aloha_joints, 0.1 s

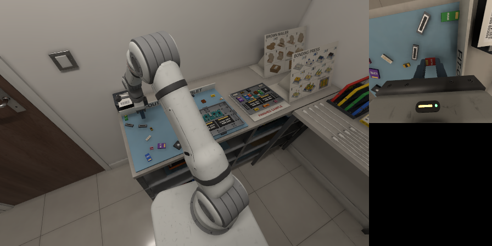R joints -19 41 94 0 45 -75, 609 189 59, 0 0 -100, 100 7 0, 25. Torso joints 492. Base. Head -17 52. Camera -4 128 697, 59 -18 -78, -29 -96 0
[-0.331, 0.719, 1.640, 0.002, 0.779, -1.308, 0.23, 0.492, 0.000, 0.000, 0.000, -0.299, 0.899]

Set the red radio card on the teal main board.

[-0.274, 0.679, 1.716, 0.000, 0.744, -1.040, 0.17, 0.492, 0.000, 0.000, 0.000, -0.299, 0.899]
